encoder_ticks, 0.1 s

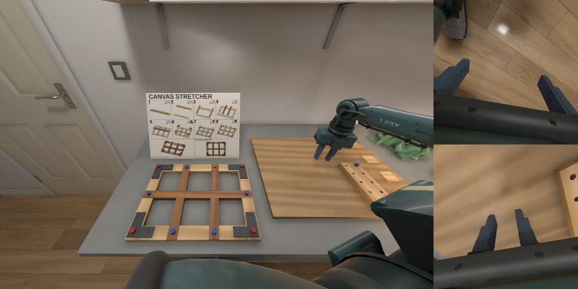R joints 85 88 -94 84 -89 81 31, 376 -578 920, 0 0 -100, -57 -82 0, 30. L joints -15 31 -54 40 -145 8 -154, 21 369 402, 1 -1 -100, -1 100 -1, 110. Torso joints 403. Base. Head -20 39. Camera 110 -29 1342, 73 -27 -63, -34 -94 0
3013,3048,982,3004,1034,2970,2399,30,1879,2397,1428,2507,396,2135,295,110,403,0,0,2048,1820,2494

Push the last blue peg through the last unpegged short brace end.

2998,3065,992,2912,1048,2968,2290,30,1879,2397,1428,2507,396,2135,295,110,403,0,0,2048,1822,2495
